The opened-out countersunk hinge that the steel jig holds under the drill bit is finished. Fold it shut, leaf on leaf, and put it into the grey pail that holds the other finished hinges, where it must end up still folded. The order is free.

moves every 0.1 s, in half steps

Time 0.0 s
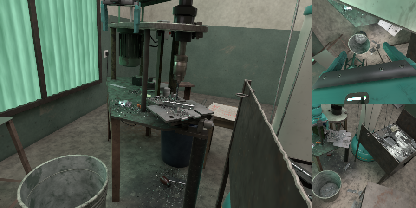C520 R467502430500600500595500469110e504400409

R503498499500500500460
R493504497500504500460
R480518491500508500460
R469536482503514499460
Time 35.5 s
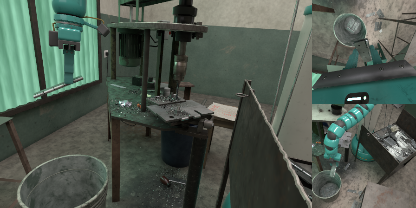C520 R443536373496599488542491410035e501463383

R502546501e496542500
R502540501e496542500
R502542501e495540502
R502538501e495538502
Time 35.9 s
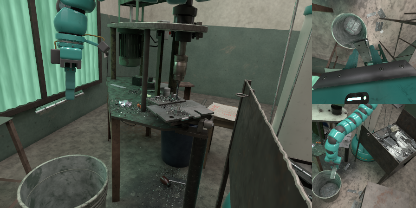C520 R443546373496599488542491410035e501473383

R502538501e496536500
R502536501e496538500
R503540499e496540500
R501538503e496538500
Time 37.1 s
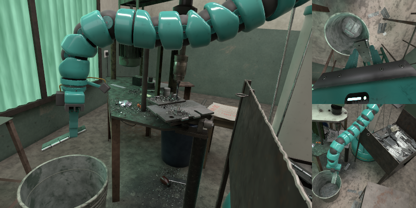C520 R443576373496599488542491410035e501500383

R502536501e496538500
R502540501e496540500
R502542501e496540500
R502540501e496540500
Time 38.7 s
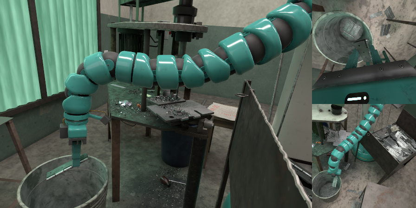C520 R444600373496599488542491410035e501526383

R497510512498502504500
R494526524498504505500
R490540537496506509500
R488550543494508513500
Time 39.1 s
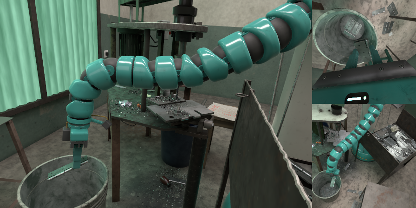C520 R441607379491599486540491409035e501528386

R490564548495510515500
R491570551499510522500
R493576550502508525500
R494574548503508528500
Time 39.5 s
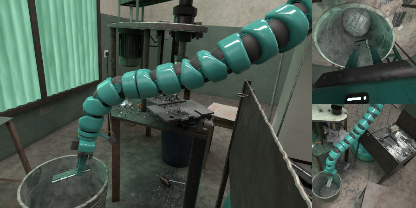C520 R439622389476596487535496406035e504535392

R497566540507506525500
R502556531507504523500
R501542522507504518500
R506530516505504513500e503512508
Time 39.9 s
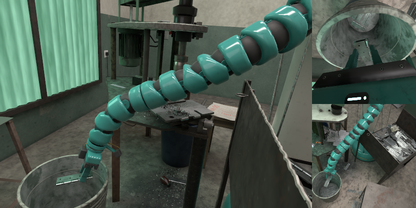C520 R438634395462592492531505405035e509542395

R503512508e498502505
Re496498505
Re495498502
hold
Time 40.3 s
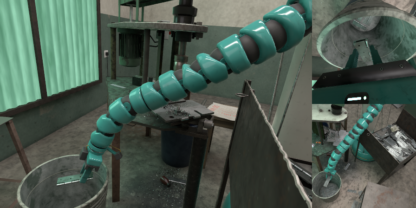C520 R438635396460592493531506405035e509542395

hold
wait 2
R503496497
hold
R503494497
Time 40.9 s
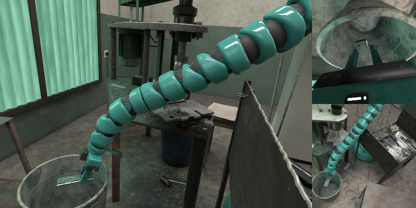C520 R439635396461592493531506405035e509543395

hold
R504496500499500502500
hold
R502496501499500502528
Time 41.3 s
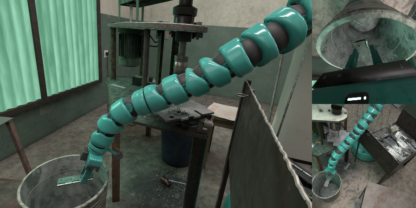C520 R439635395460591493531506405035e511545395

R500496500
hold
hold
hold
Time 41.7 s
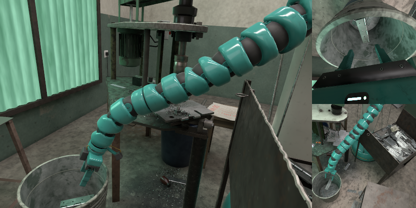C520 R439635395460591492531506405063e511544395

hold
hold
hold
R503490497499500497500
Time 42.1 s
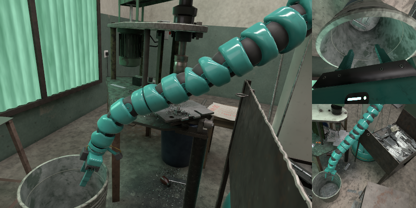C520 R439635395460591492531505405063e511544395

R503480493499498493500
R503468484496496489500
R502454477494496484500
R504438467494496480500
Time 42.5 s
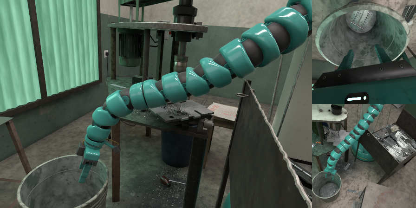C520 R439627392469594489533500406063e510542394

R505426459493494475500
R505438463494494480500
R504466480497496488500
hold
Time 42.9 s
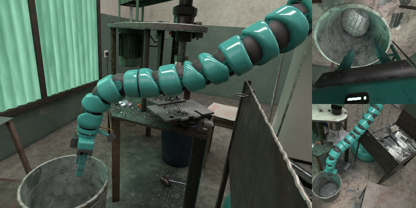C520 R440617386480597486536494407063e505535392

hold
hold
hold
R500498500
hold
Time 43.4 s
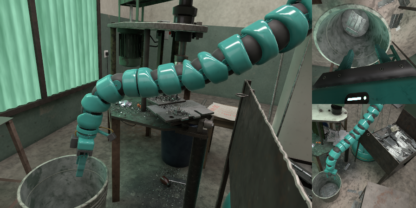C520 R440618386481597485536493407063e505534392

hold
R500496500
hold
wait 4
R500498500
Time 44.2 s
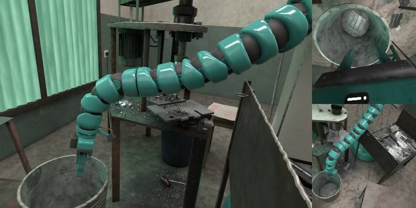C520 R440618386481597485536493407063e504534392

hold
hold
hold
hold
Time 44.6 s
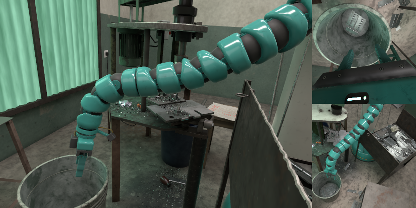C520 R440618386481597485536493407063e504534392

hold
hold
hold
hold
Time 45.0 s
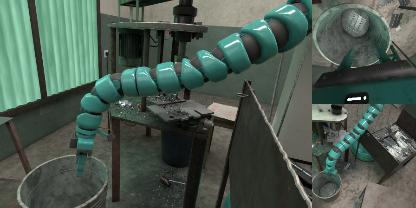C520 R440618386481597485536493407063e504534392

done
